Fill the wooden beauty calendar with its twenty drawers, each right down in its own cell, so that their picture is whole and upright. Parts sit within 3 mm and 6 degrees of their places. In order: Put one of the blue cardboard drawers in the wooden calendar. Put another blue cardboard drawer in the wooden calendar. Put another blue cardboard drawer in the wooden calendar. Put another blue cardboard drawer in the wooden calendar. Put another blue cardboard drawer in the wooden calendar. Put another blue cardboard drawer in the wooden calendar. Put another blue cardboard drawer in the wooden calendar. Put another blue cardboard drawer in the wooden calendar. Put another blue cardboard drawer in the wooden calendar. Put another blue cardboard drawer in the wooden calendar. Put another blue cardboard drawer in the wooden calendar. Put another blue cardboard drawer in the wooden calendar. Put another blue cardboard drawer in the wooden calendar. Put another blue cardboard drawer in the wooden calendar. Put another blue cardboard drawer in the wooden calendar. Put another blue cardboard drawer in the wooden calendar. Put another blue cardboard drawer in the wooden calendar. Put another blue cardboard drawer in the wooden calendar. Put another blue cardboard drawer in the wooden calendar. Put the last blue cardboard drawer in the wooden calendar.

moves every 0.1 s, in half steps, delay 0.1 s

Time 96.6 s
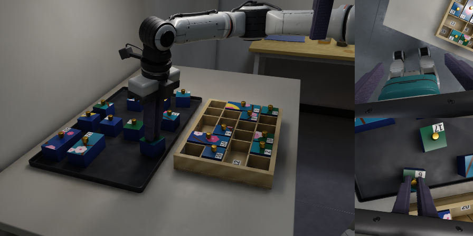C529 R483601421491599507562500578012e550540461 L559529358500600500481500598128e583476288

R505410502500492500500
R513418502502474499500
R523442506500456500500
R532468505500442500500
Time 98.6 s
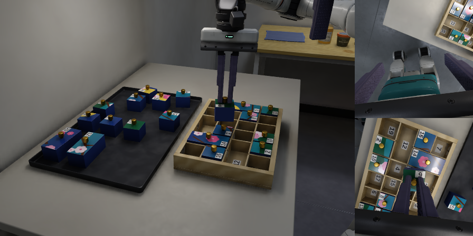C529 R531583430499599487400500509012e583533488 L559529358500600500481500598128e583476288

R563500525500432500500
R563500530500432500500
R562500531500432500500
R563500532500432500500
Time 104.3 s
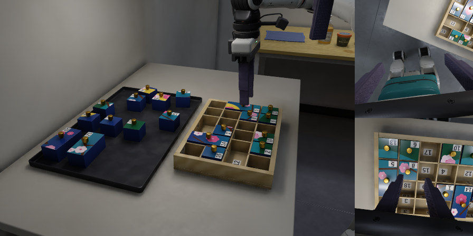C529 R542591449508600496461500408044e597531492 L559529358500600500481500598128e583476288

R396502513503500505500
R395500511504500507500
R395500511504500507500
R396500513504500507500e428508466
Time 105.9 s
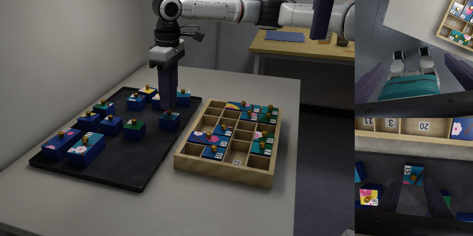C529 R494600454500600500461501408044e565539477 L559529358500600500481500598128e583476288

R501534502
R500518500
hold
hold
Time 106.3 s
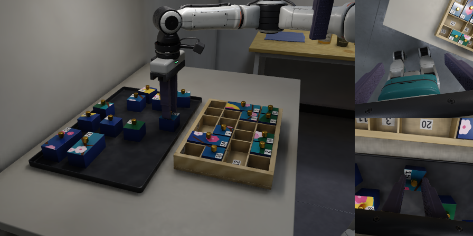C529 R494606454500600500461501408032e565540477 L559529358500600500481500598128e583476288

R500500500498500501468
hold
hold
hold
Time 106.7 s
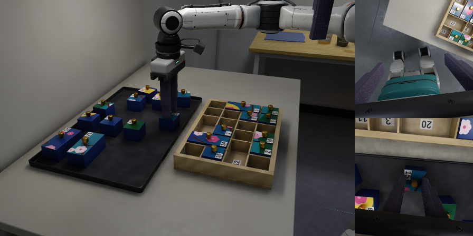C529 R494606454500600500461500408021e565540477 L559529358500600500481500598128e583476288

hold
hold
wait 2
R499482498
R498462496503500501500
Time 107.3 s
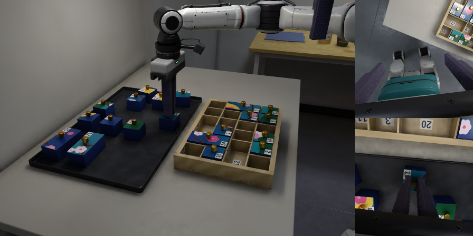C529 R494604454500600500461500408013e565540477 L559529358500600500481500598128e583476288

R503434496503502501500
R510414497500508500500
R529420491499524498500
R551440484499540498500
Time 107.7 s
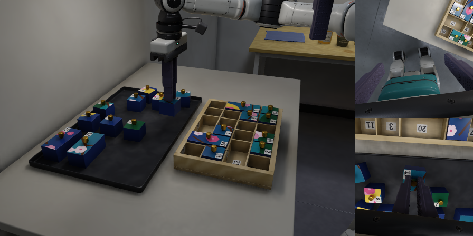C529 R497588453499600501453500411013e566536478 L559529358500600500481500598128e583476288

R567464480500554500500
R576484480500562500500
R579498478499564498500
R578502476498566496500
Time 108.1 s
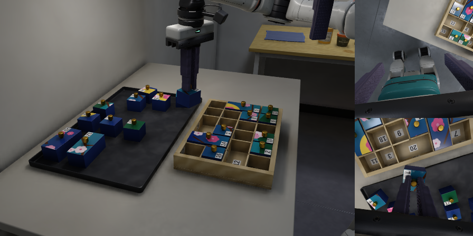C529 R512583449499600501420500440013e576535484 L559529358500600500481500598128e583476288

R578502476499566498500
R580502476499566498500
R580502476497566499500
R578502476497564499500
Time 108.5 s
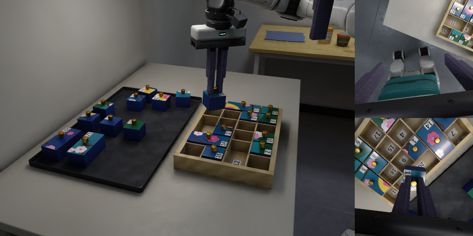C529 R529583443499600501401499485013e586533489 L559529358500600500481500598128e583476288

R576502477499564498500
R575506478499562498500
R560522481499550498500
R543538486496534497500
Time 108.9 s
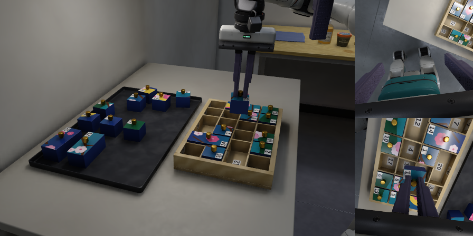C529 R544586439499600501404499528013e596531492 L559529358500600500481500598128e583476288

R521544493497518499500
R506540499
R500522500
R500506500500500500500
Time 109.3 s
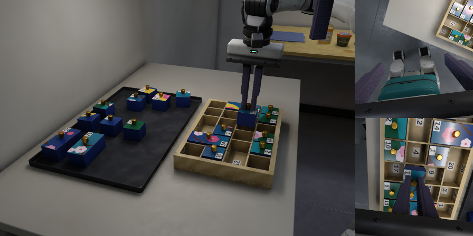C529 R547593438499600500407499536013e599530492 L559529358500600500481500598128e583476288

R500500500
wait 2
R498504501
R499510503499500498500
R501512502
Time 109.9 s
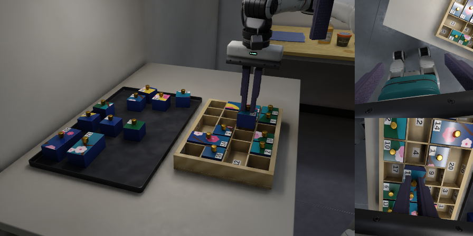C529 R547594438500600500407500536013e599530492 L559529358500600500481500598128e583476288

R500510500
R500510500
R500510500
R500512500
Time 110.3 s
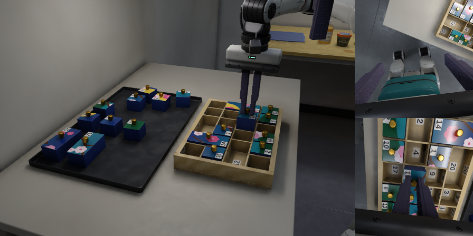C529 R547597438500600500407500536013e599530492 L559529358500600500481500598128e583476288

R500512500
R500510500
R500510500
R500510500
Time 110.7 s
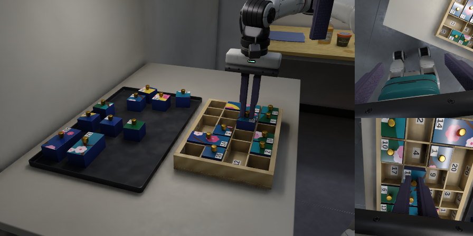C529 R547599439500600500407500536013e599530492 L559529358500600500481500598128e583476288

R500510500e496506502
R500512500e498508501
R500510500
R500510500
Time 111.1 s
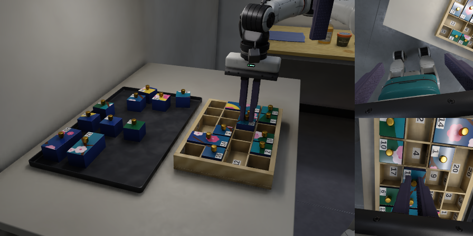C529 R547602438500600500407500536012e599531492 L559529358500600500481500598128e583476288

R500510500
R500512500
R500510500
R500506500
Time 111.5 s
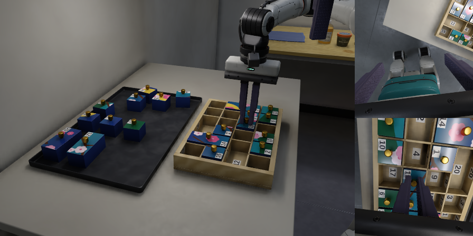C529 R547604439500600500407500536013e599531492 L559529358500600500481500598128e583476288

hold
hold
R500502500500500500520
hold
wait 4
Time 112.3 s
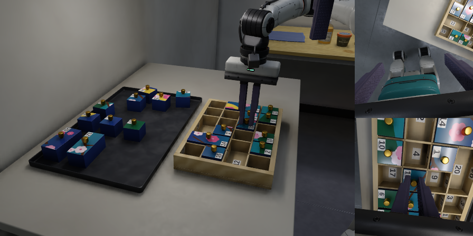C529 R547604439500600500407500536033e599531492 L559530358500600500481500598128e583476288

R500498500
R500484500
R498468501
R493454508
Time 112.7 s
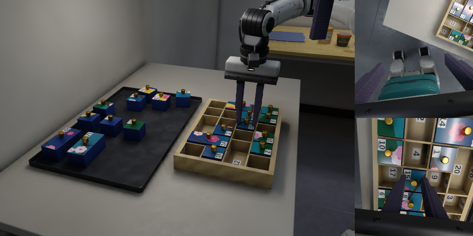C529 R547602438500600500407500536033e599531492 L559529358500600500481500598128e583476288

R485446519500498500512
R468456542500496500500
R450472563500494500500
R438488576500492500500
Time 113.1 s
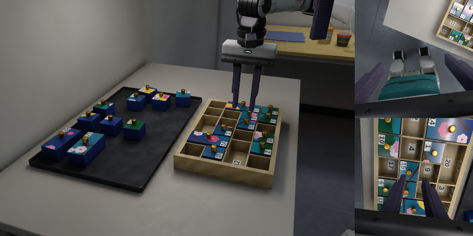C529 R542592445500600500406500534045e600531493 L559529358500600500481500598128e583476288

R436498580502492499500
R437502581502492499500
R435500582501492502500
R434500580501492502500
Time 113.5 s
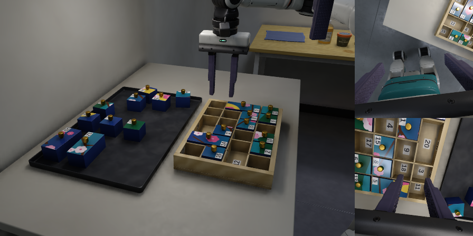C529 R528591462501600499404501528045e596532492 L559529358500600500481500598128e583476288

R434502580503494501500
R435502582503494501500
R437502581501492502500e457506487
R440510575501492502500e453504484
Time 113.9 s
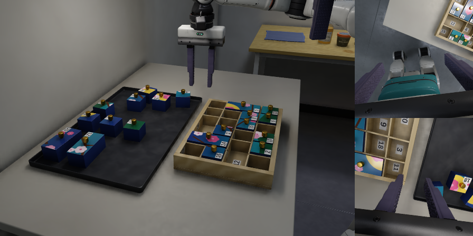C529 R514591480501600499403501523045e586534489 L559529358500600500481500598128e583476288

R445518568504494503500e452506482
R463526545e468506487
R480528522
R493518508503498501500
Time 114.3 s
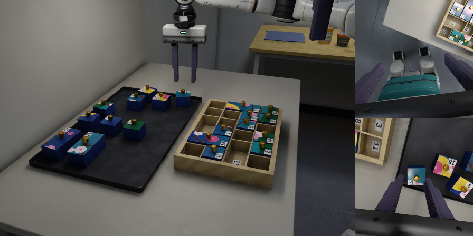C529 R505595492501600499402501520045e579535486 L559530358500600500481500598128e583476288

hold
R498502501
hold
R500504500500500500488
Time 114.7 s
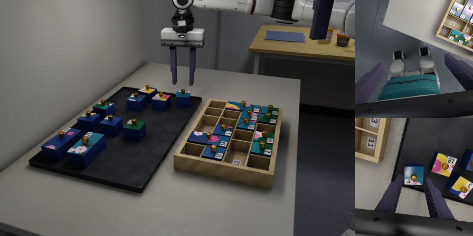C529 R504597493501600500402501519045e578535486 L559529358500600500481500598128e583476288

R500518500
R501534502499500503500
R500538500
R500534500
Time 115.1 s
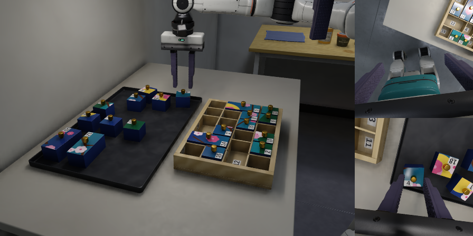C529 R504602493500600500402500519033e579536486 L559529358500600500481500598128e583476288

R500520500
hold
R500500500
R500500500500500500468
hold
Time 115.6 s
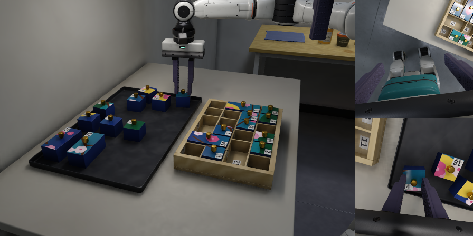C529 R504606493500600500402500519033e579537486 L559529358500600500481500598128e583476288

hold
hold
hold
hold
hold
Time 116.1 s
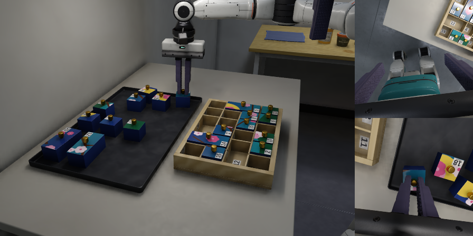C529 R504606493500600500402500519013e579537486 L559529358500600500481500598128e583476288

hold
R499482498
R499458498502502499500
R503430496502504499500
R507414487500508500500
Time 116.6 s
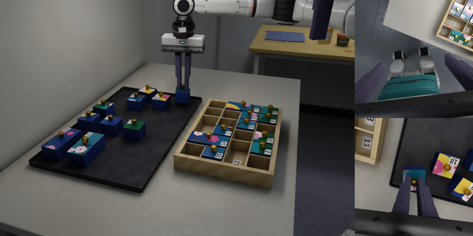C529 R504597492500600500402500520013e579535486 L559529358500600500481500598128e583476288

R519420467500524500500
R532440445499544498500
R541466428499556498500
R546488421499562498500
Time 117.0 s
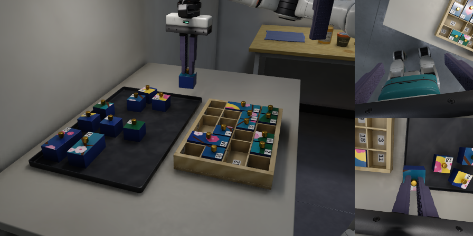C529 R510584482499600501412499547013e584533488 L559529358500600500481500598128e583476288

R549498417497566499500
R550502415497568499500
R550502415497568499500
R548502416497566499500
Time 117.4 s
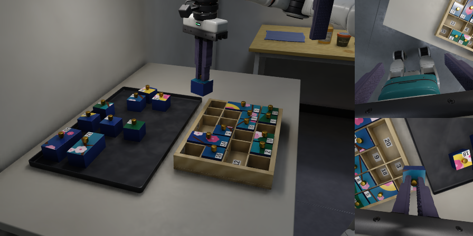C529 R521583464499600501445498584013e589532490 L559529358500600500481500598128e583476288

R548502416497566499500
R549502413496566497500
R549502413496568497500
R550502415499568498500
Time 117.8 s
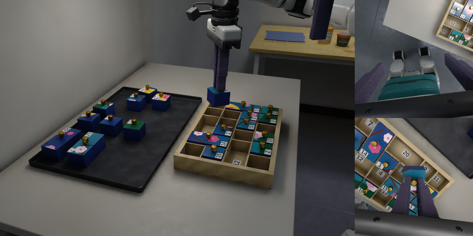C529 R531583446499600501492499600013e589532490 L559529358500600500481500598128e583476288

R548504416499566498500
R545506419497562499500
R537522433497552499500e477500492 Le500500500
R528538451497538499500
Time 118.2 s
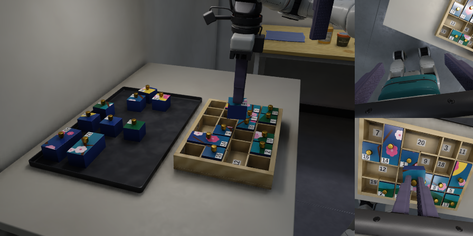C529 R540586429500600501536499593013e584533488 L559529358500600500481500598128e583476288

R515542474497520499500
R505540493
R500524500500502500500
R500508500
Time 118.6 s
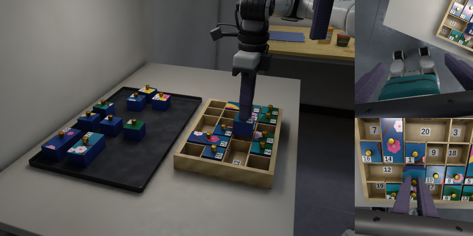C529 R542593426500600500545500589013e583534488 L559529358500600500481500598128e583476288

hold
hold
hold
R501504502
R501510502499498498500
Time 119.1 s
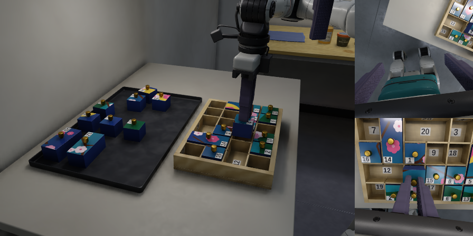C529 R542594426500600500545500589013e583534488 L559529358500600500481500598128e583476288

R501512502
R501510502
R502510499
R502510499
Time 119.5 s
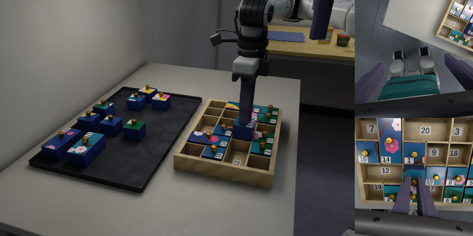C529 R543596426501600500544500590013e584534488 L559529358500600500481500598128e583476288

R500512500
R500512500
R500510500
R500510500
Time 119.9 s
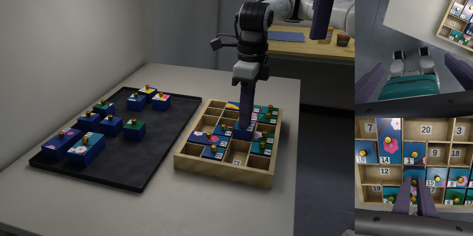C529 R543599426501600500544500590013e584535488 L559529358500600500481500598128e583476288

R500510500
R500512500
R500512500
R500510500
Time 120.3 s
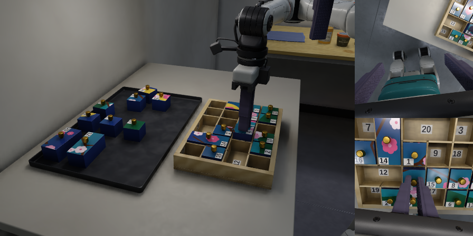C529 R543601426501600500544500590013e584535488 L559529358500600500481500598128e583476288

R500510500
R500510500
R500510500
R500510500
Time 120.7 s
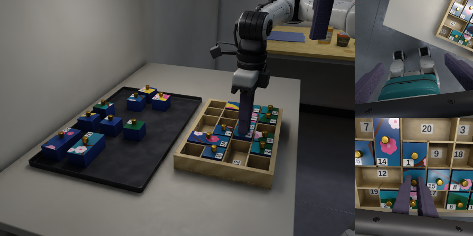C529 R543603426501600500544500590013e584536488 L559529358500600500481500598128e583476288

R500508500
hold
hold
R500500500
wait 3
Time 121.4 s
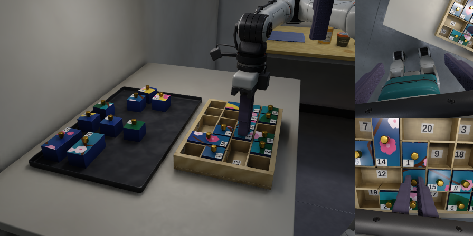C529 R543604426500600500544500590013e584536488 L559529358500600500481500598128e583476288

R500500500500500500519
hold
hold
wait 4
R500488500
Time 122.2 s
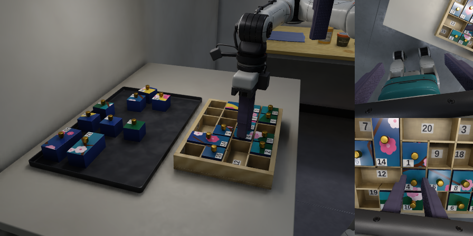C529 R543604426500600500544500590032e584536488 L559529358500600500481500598128e583476288

R498472501
R489454501
R476442506501500502512
R447450510503500505500
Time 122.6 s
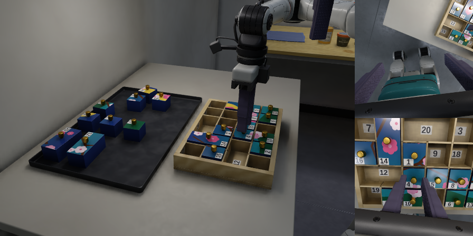C529 R541597426500600500544500590032e583535488 L559529358500600500481500598128e583476288

R416468517504500507500
R398486521504500507500
R393496521505500509500
R391500522504500512500
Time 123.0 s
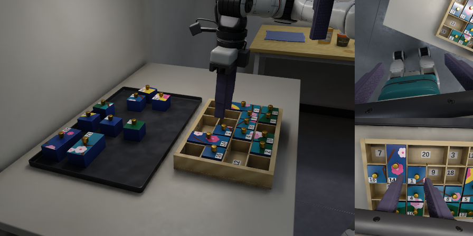C529 R523591430496600502544500590044e574536483 L559529358500600500481500598128e583476288

R390500523504500512500e455500472
R390500523506500511500
R390500523506500511500
R391502522506500511500
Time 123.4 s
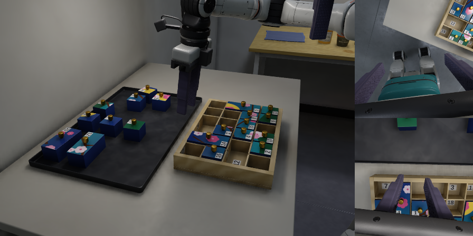C529 R499590435489599505544500590044e563537476 L559529358500600500481500598128e583476288

R391502522504500512500
R396508522504500512500
R402516520506500511500
R431524514505500509500
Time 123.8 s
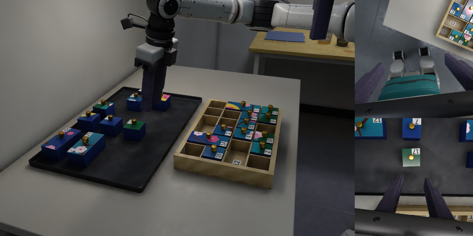C529 R477591439483598508544500590044e553538466 L559529358500600500481500598128e583476288

R464530508
R485524506
hold
hold
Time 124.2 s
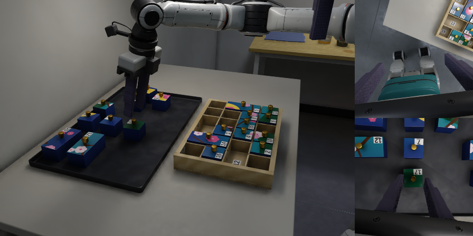C529 R469596441481598509545500590044e551539464 L559529358500600500481500598128e583476288

R500500500501500502500
hold
R500502500500500500488
R500514500
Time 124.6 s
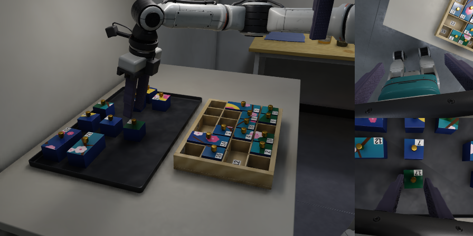C529 R469596441480597510544500590044e552539464 L559529358500600500481500598128e583476288

R500532500e501502502
R500540500503500501500e504506503
R500536500
R502524499
